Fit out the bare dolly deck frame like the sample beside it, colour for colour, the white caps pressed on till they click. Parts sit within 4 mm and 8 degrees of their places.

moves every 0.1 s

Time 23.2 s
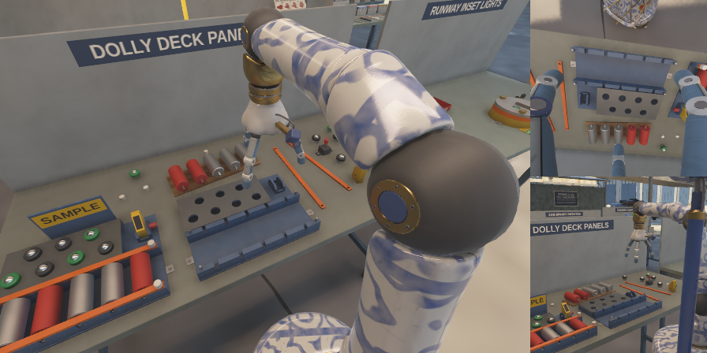C544 R499590359500600501400500494142t500418647i571541647m429541647e533538286

hold
R500502500
R500507500e500508500
R500515500e500516500
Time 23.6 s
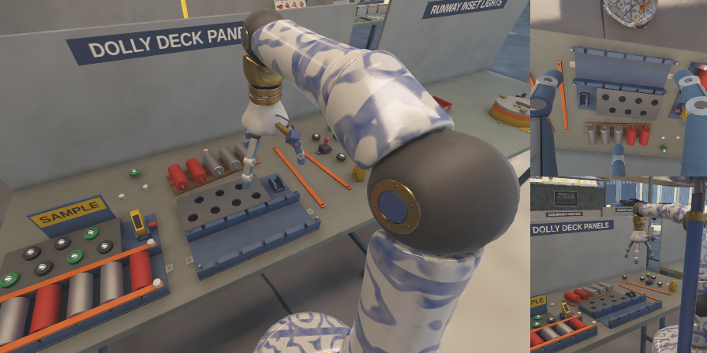C544 R499590359500600501400500494142t500418647i571541647m429541647e533537286

R500521500e500521500
R500526500e500521499
R500525500e500521499
R500521500e500521500
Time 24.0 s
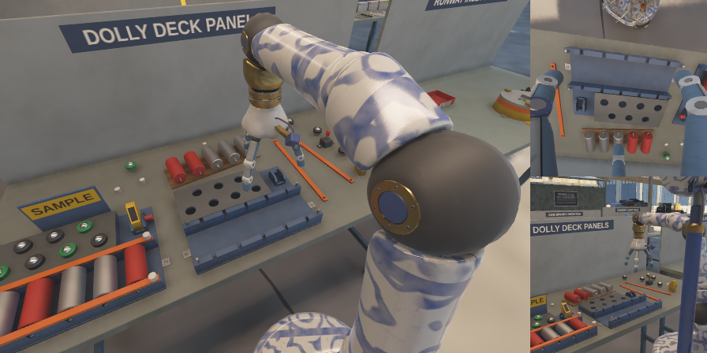C544 R498591359500600501400500494142t500418647i571541647m429541647e533537286

R500520500e500521500
R501520500e500521500
R500520500e500521500
R500520500e500521500
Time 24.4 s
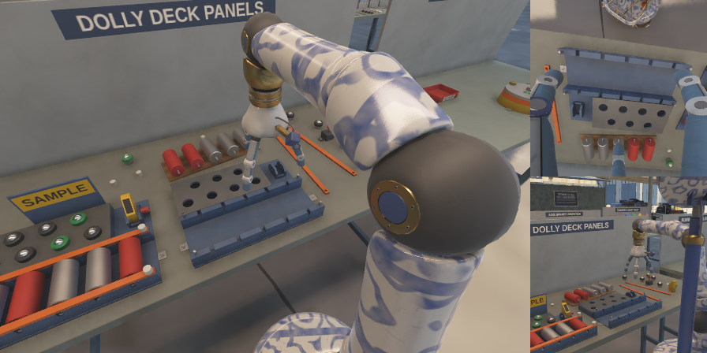C544 R499591359500600501400500494142t500418647i571541647m429541647e533537286

R500521500e500521500
R500519500e500521500
R500515500e500521501
R500508500e500514501
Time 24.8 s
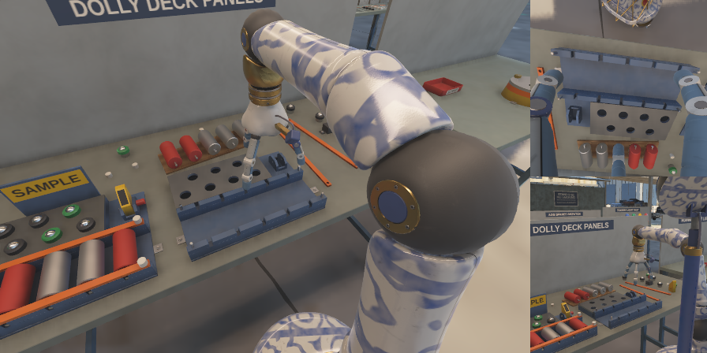C544 R499590359500600501400500494142t500418647i571541647m429541647e533538286

hold
hold
hold
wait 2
B502500502
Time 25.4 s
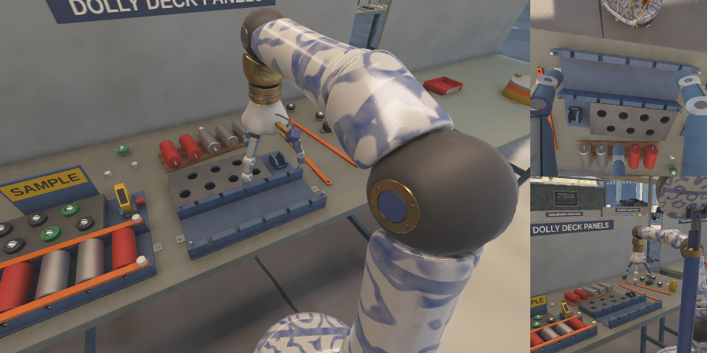C544 R499590359500600501400500494142t500418647i571541647m429541647e533538286

B507499507
B515497513
B522496519
B528496526
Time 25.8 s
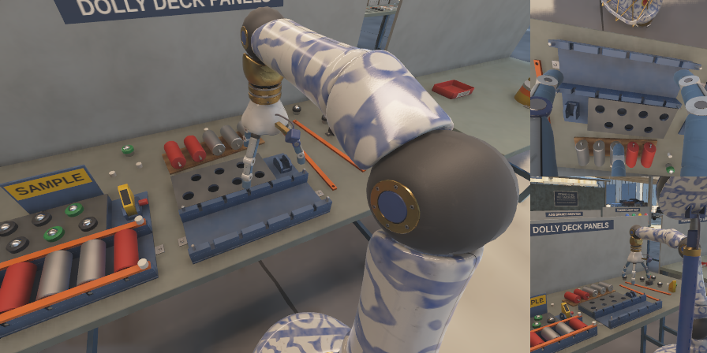C544 R498590359500600501400500494142t500418647i571541647m429541647e533538286

R500500500 B534495531
B539494535
B542494538
B544494541
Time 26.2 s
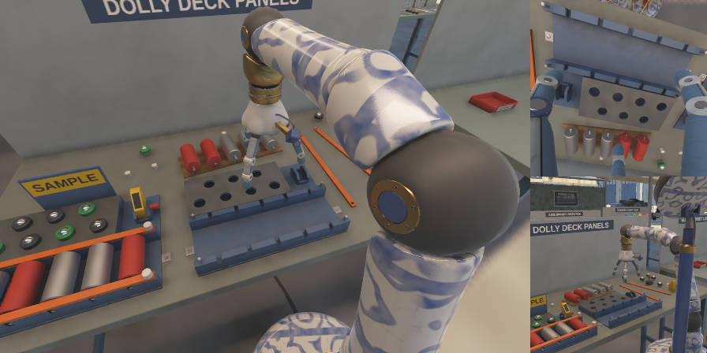C544 R499590359500600501400500494142t500418647i571541647m429541647e533538286

B546493542
B547493542
B545494541
B543494539
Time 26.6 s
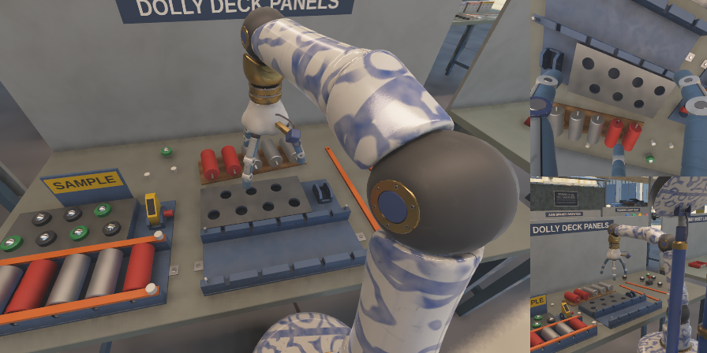C544 R499590359500600501400500494142t500418647i571541647m429541647e532538288

B539494536
B535495532
B529496526
B523496521
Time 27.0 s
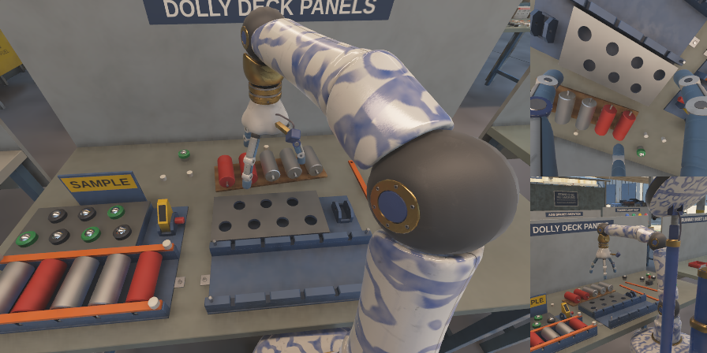C544 R499590359500600501400500494142t500418647i571541647m429541647e533538286

B516497515
B509498508
hold
hold
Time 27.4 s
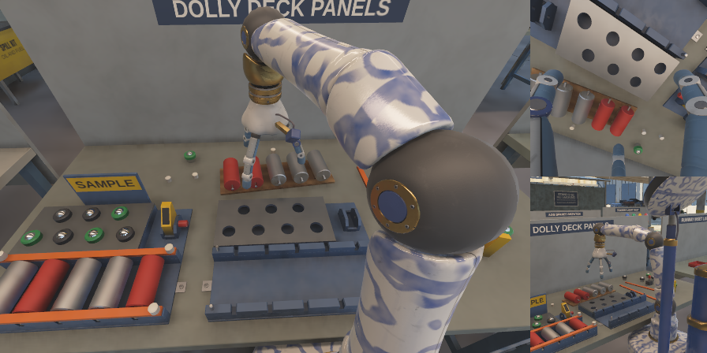C544 R499590359500600501400500494142t500418647i571541647m429541647e533538286

hold
hold
R505504506t500502500i498499500m502499500
R511509513500499501500t500508500i493496500m507496500
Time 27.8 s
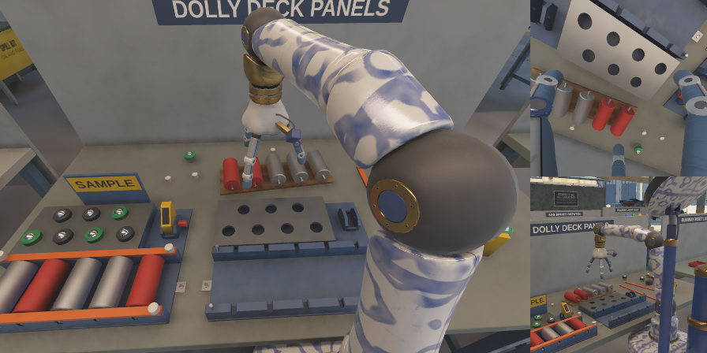C544 R499590360500600501400500494142t500419647i570541647m430540647e533538287

R521514525499498502500t500512500i490494500m510494500
R529517533499498503500t500511500i491495500m509495500
R533520539500498503500t500508500i491495500m509495500
R533521540500498503500t500506500i491495500m509495500
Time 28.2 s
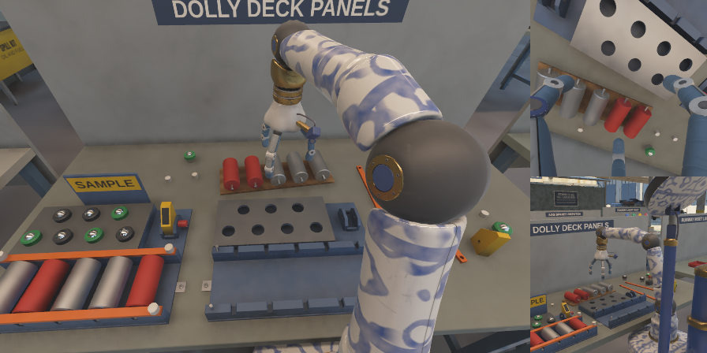C544 R510597373496600499400496491119t500433647i558534647m442534647e536542296

R533523540500497503500t500505500i491495500m509495500
R534524540500497503500t500505500i491495500m509495500
R534524539501498503500t500507500i491495500m509495500
R533524540501498503500t500508500i492495500m508495500
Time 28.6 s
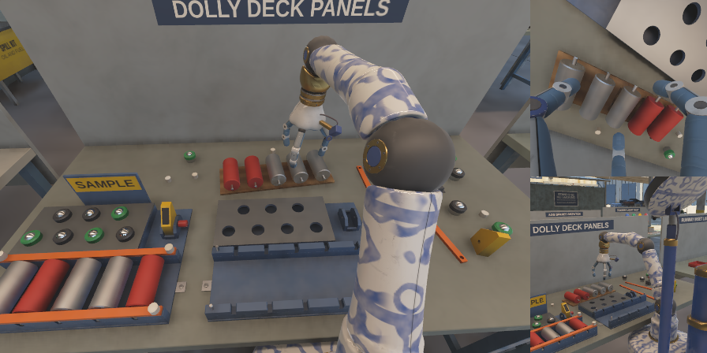C544 R525607391491600498401491487097t500440647i547527647m453527647e543551312

R533524539500498503500t500508500i496498500m504498500
R531523537500498503500t500508500i497498500m503498500
R523521528501498502500t500499499i496498499m504498499
R514518518501499501500t500508499i483490497m517490497
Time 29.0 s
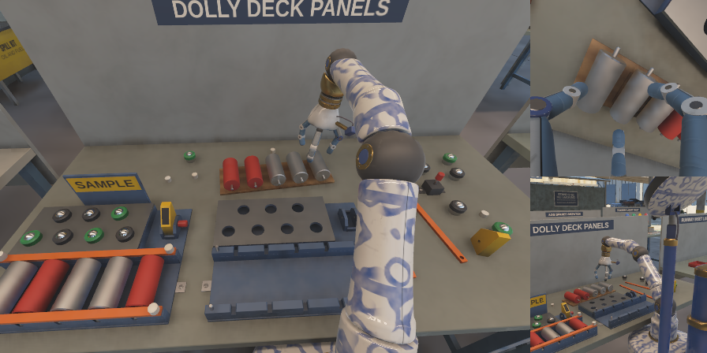C544 R536616405487599497402487485084t500449647i543525647m457525647e548565327

R506514508t500502500i499500500m501500500
R502511502t500506500i497498500m503498500
R500505500501500500500t500501500i508504501m492504501
R500501500t500501500
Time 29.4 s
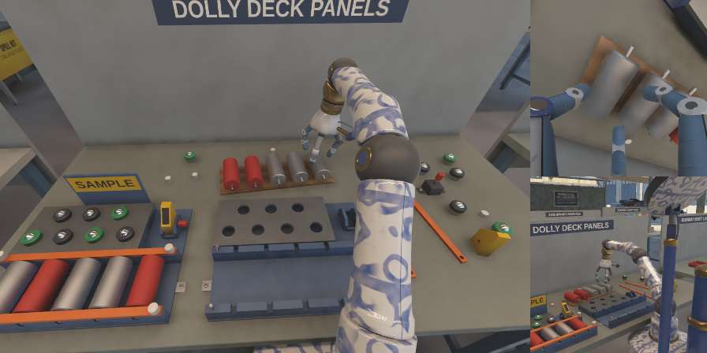C544 R539622408486599498402486484072t500453647i537521646m463521646e549567329

Rt500499500i505503500m495503500
hold
R500501499
R500506499
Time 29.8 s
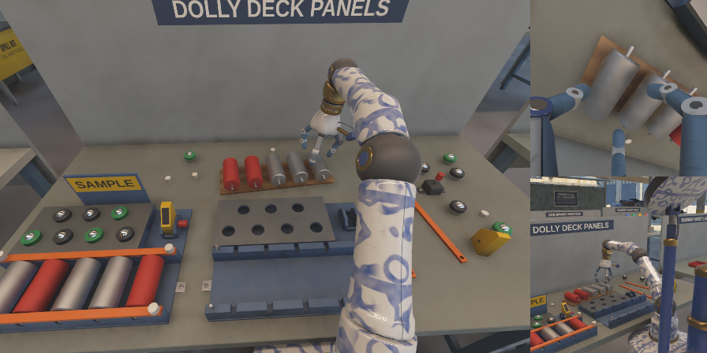C544 R539622408486599498402486484080t500452646i542524647m458524647e549567328

R500513499500499500500
R500518499
R500519499
R500517499
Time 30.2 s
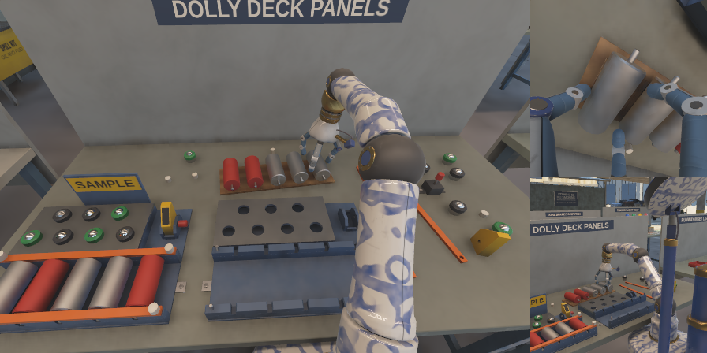C544 R539628408486599498402486483080t500452646i542524646m458524646e550567328

R500514500
R500509500
R500504500
hold
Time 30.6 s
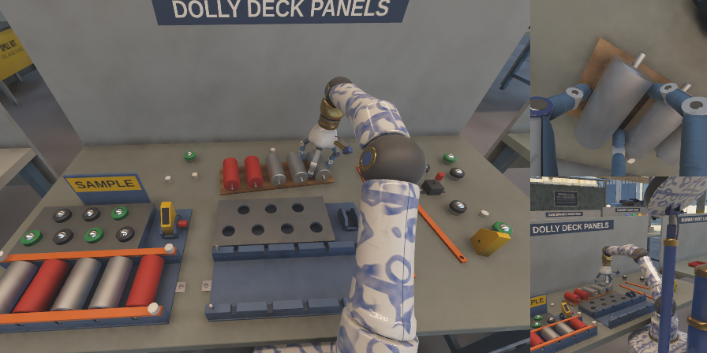C544 R539634408486599498402486483080t500452646i542524646m458524646e550567328

hold
Rt500511500i493496500m507496500
hold
Rt500511500i493496500m507496500
Rt500512499i495497500m505497500
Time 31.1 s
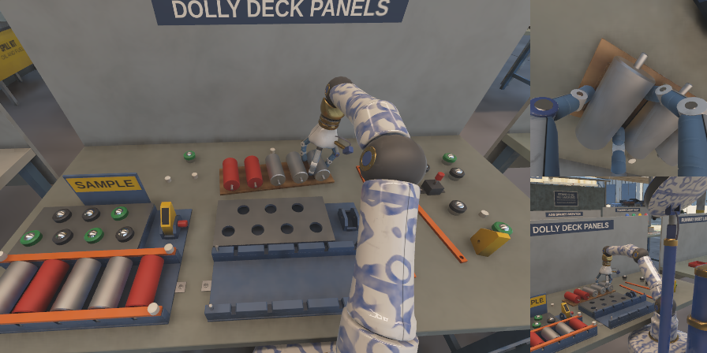C544 R539634408487599498402486483067t500458647i536521647m464521647e550567328

Rt500513498i495497500
Rt500512498i494495500m504497500
Ri494494500m505495500
Ri494492499m506494499
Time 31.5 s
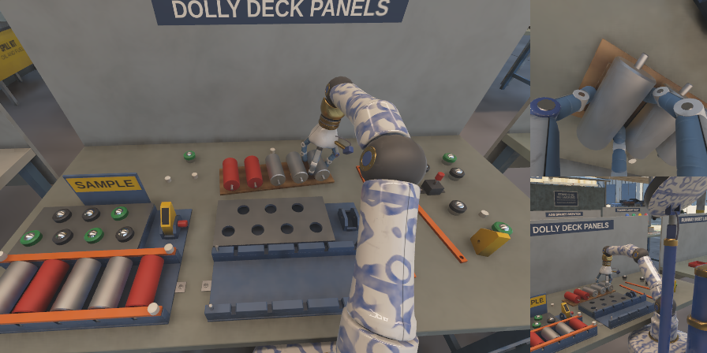C544 R539634408487599498402487483062t500460648i532520647m467520647e550567328

Ri495491498m506493499
Ri497491498m505492498
hold
hold
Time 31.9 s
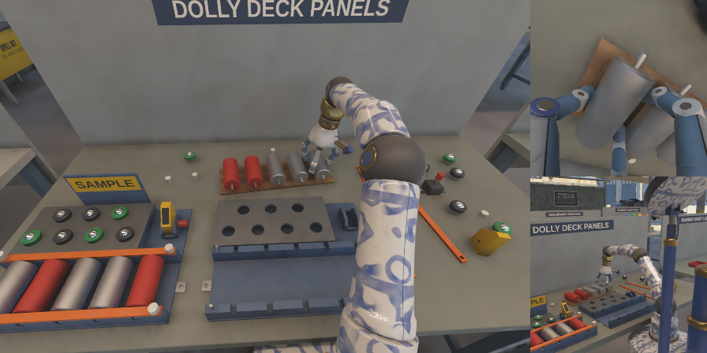C544 R539634408487599498402486483060t500458648i532519647m469519647e550567328

R499491500
R499482500
R500475499
R499472498
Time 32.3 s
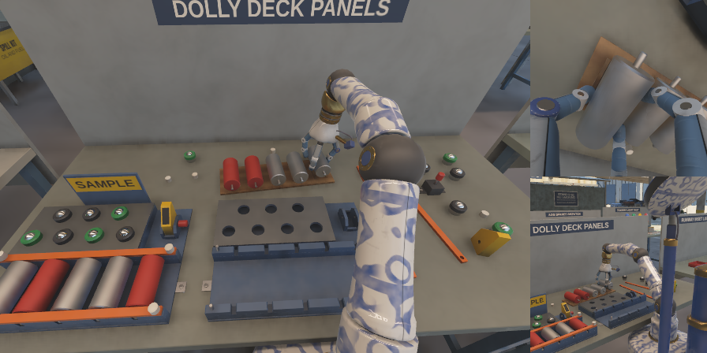C544 R539629408486599498402486483060t500458648i532519647m469519647e550567328

R496474494
R491479487
R484483474500501499500
R477486463
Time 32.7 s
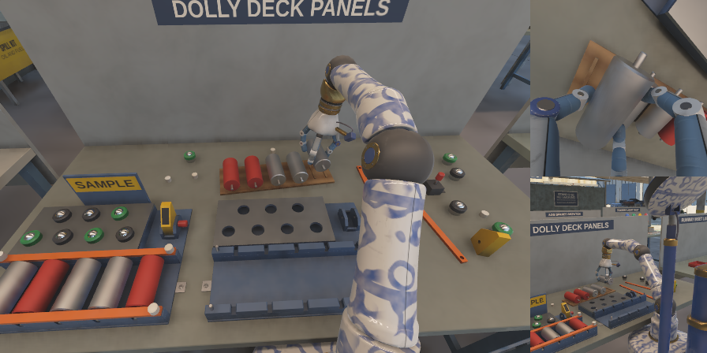C544 R535619401487599498402487484060t500458648i532519647m469519647e548560321

R473489456500501499500
R472492454499502499500
R471493452499502500500
R471494452
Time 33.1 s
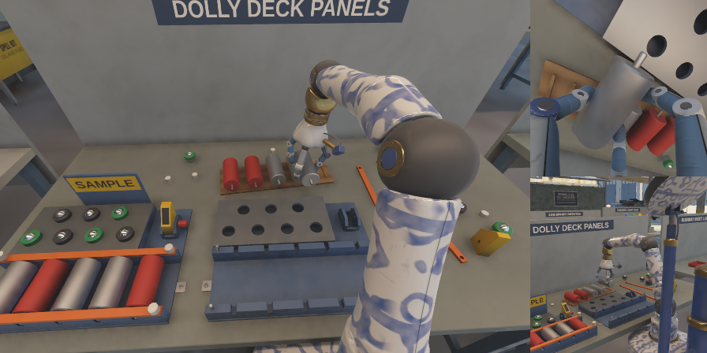C544 R523616382488599499402488486060t500458648i532519647m469519647e543545303

R471496453500501499500
R471498454499502499500
R470499453
R470499453499501499500
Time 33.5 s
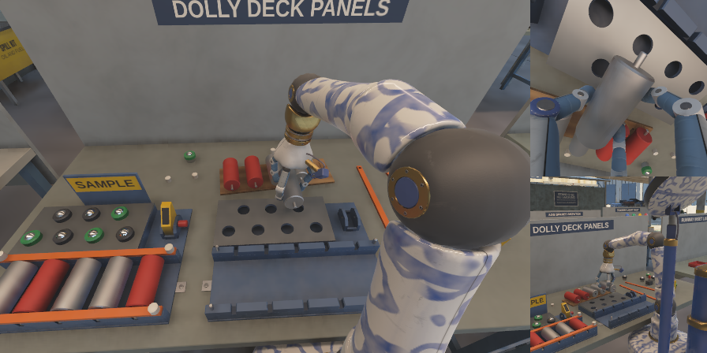C544 R510616361489599499401489488060t500458648i532519647m469519647e537538285

R470500453499501499500
R471501453499502500500
R471501454
R471501454500501499500
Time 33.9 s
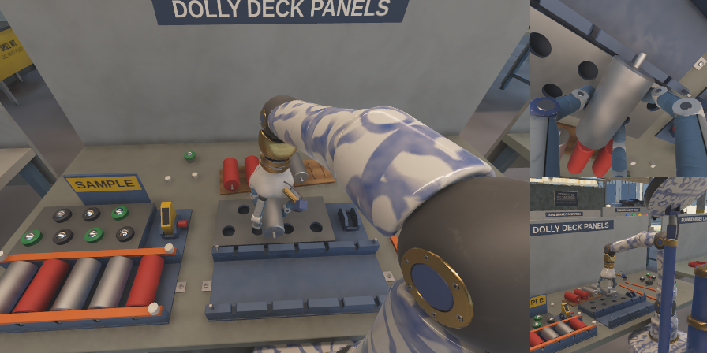C544 R499617343490599499401490491060t500458648i532519647m469519647e532535267

R470502453500501499500
R470503453499501499500
R472503456499501499500
R474503460499501500500
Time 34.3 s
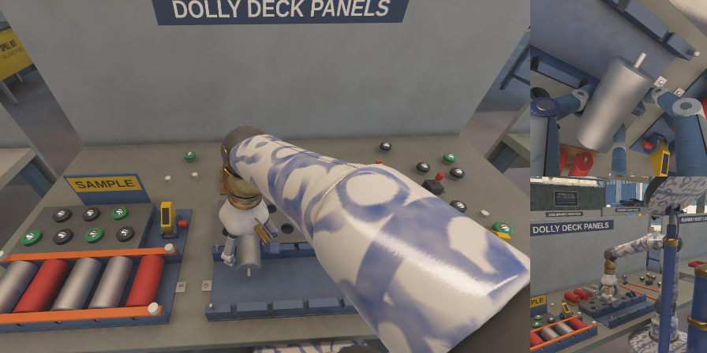C544 R485619321492600500401492493060t500458648i532519647m469519647e529536252

R481504470499501500500e496503482
R488505482
R494505492
R498504497
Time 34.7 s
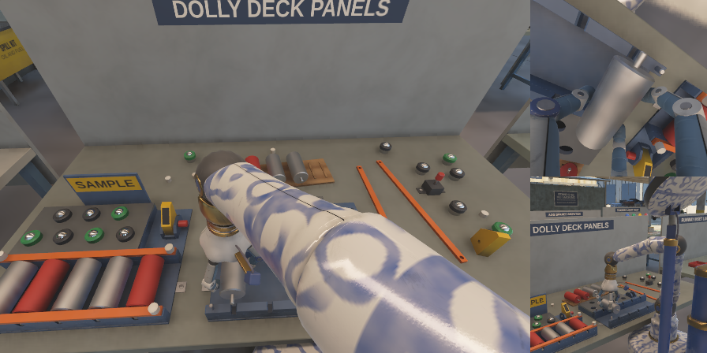C544 R480622311492600500401492494060t500458648i532519647m469519647e528537247

R499502500
hold
hold
hold
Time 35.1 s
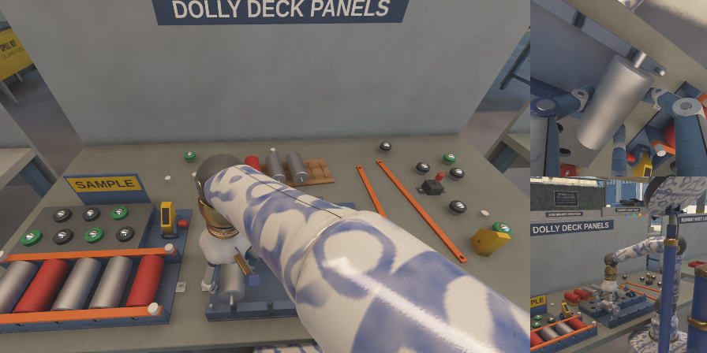C544 R479623311492600499401492494060t500458648i532519647m469519647e528537248

R501505502
R501512503500501500500
R500515502
R500515500500500500500
